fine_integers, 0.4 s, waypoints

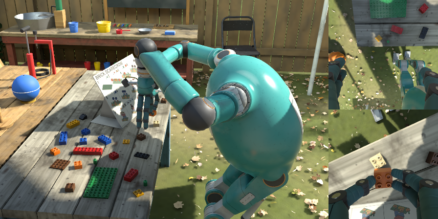R 438 -187 87, 2 4 -100, 29 96 5, 25, tips 0 -21 145, 12 21 146, -12 22 146. L 353 339 326, 0 0 -100, 0 -100 0, 126, tips 0 75 145, 12 -74 147, -12 -74 147. Base. Camera 111 1450 887, 15 -89 -43, -99 -16 0
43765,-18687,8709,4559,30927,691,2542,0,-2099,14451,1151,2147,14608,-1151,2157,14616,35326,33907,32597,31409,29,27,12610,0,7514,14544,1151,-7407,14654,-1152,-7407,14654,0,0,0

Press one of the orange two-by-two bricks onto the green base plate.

43877,-18636,8619,4554,30945,682,1045,0,464,13272,1151,71,13815,-1152,82,13822,35468,33929,32536,31406,25,-2,12610,0,7514,14544,1152,-7407,14654,-1152,-7407,14654,4094,217,1656
